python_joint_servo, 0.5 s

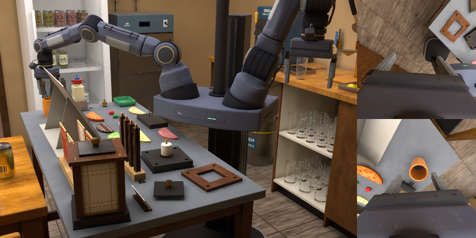R joints 67 54 -39 39 30 74 -102, 164 -803 116, -1 1 -100, 20 -98 -2, 79. L joints 3 -3 -22 102 -20 73 -21, 320 420 339, 0 0 -100, 0 -100 0, 110. Torso joints 582. Base. Camera 1488 630 584, -84 -46 -31, -48 88 1
right.servo_j([1.167, 0.947, -0.681, 0.686, 0.527, 1.286, -1.779])
right.gripper.move(0.079)
left.servo_j([0.056, -0.060, -0.381, 1.780, -0.353, 1.282, -0.360])
left.gripper.move(0.110)
torso.move(0.582)
base.move(0.000, 0.000, 0.000)

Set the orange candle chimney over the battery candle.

right.servo_j([1.188, 0.976, -0.675, 0.621, 0.531, 1.304, -1.756])
left.servo_j([0.055, -0.061, -0.380, 1.781, -0.354, 1.282, -0.358])
